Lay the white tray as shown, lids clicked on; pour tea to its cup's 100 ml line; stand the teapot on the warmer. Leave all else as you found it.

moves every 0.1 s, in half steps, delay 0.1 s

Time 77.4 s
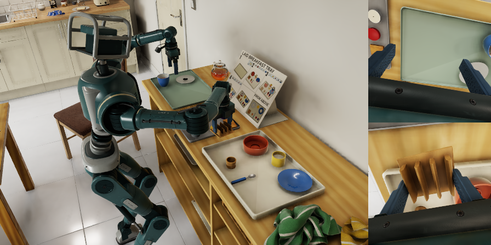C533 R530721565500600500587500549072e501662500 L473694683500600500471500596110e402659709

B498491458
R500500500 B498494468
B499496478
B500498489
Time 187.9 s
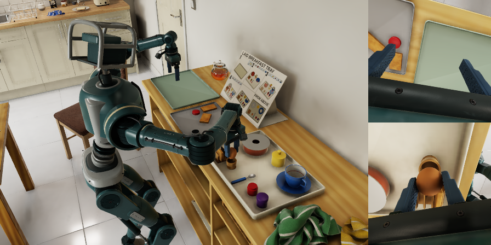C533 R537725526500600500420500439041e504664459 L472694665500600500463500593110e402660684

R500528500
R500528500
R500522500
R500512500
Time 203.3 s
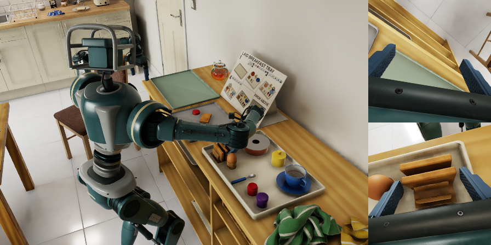C533 R529732546431567472462500593097e537677495 L425694667500600500428500570110e353659656

R480430493484512479500
R461416485471522458497
R455420478463530443500
R462432473463534437497
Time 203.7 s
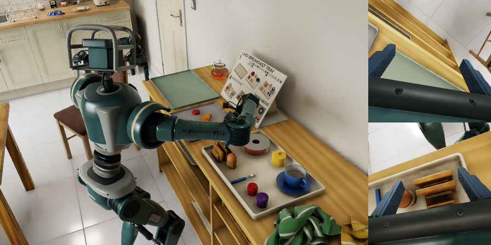C533 R525718544440574470471515595092e537669490 L425694667500600500428500570110e353660656

R475450467467538436500
R489468464473540435497
R503486462479542433500e492474475
R514504465485544434497e490468478
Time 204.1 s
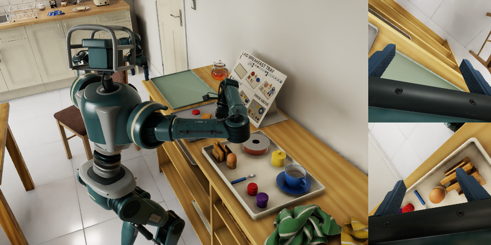C533 R520707538471588462511542590086e535661484 L425694667500600500428500570110e353660656

R529524468491546432500e491478480
R540540471497544433497
R552552476502540435500
R556560484506538441497
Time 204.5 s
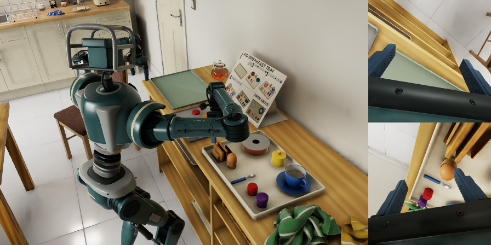C533 R525711531505591460558530576080e534658479 L425694667500600500428500570110e353660656

R549554492507530453500
R536540497506518467497
R519522501504508483500
R506508500502502493497
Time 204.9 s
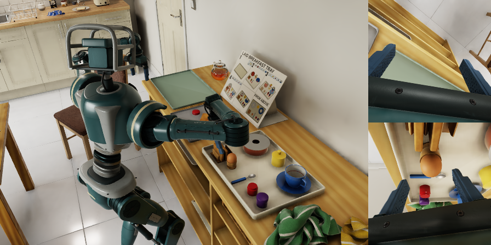C533 R535722528528587460579503561074e534661478 L425694667500600500428500570110e353660656

hold
R500498500500500502497
hold
R500500500500500500497
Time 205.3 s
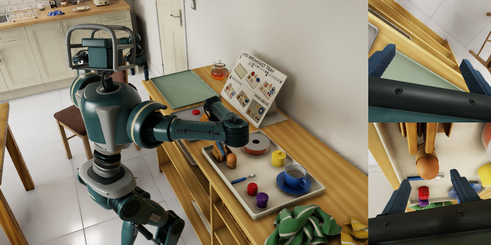C533 R536723528530587460580500560068e534662478 L425694667500600500428500570110e353660656

hold
hold
R501504498508500506500
R503508497518500514500
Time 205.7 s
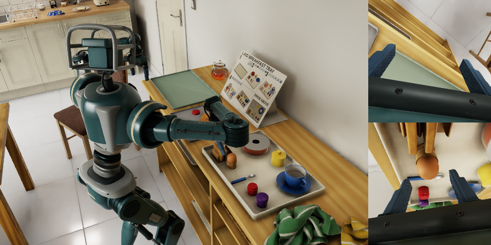C533 R536723528530587461580500560065e534662478 L425694667500600500428500570110e353660656

R503510495528500520500
R505512495533500523500
R505512495536500526500
R505512495534500527500
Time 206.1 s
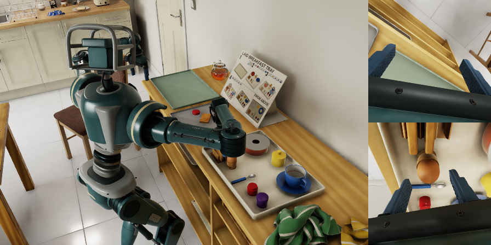C533 R537725527518596477580500560065e529664466 L425694667500600500428500570110e353660656

R505510495528500522500
R503510497523500517500
R501520498513500509500
R500530500505500503500
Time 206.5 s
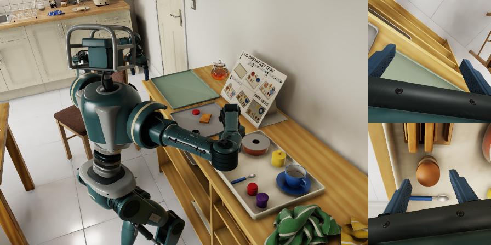C533 R537727526501600498580500560065e521668455 L425694667500600500428500570110e353660656

R500538500
R500540500
R500536500
R500526500500500500497
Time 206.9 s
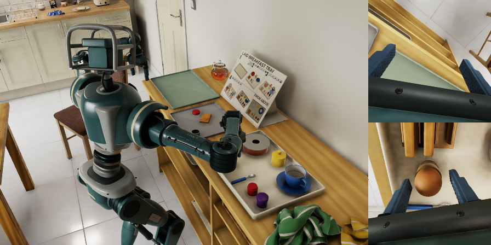C533 R537735526500600500580500560065e521668454 L425694667500600500428500570110e353660656

R500514500500500500496
hold
R500500500500500500497
hold
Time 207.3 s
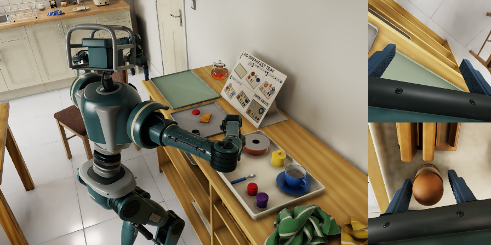C533 R538738526500600500580500560061e521669455 L425694667500600500428500570110e353660656

R500500500500500500497
hold
R500500500500500500497
hold
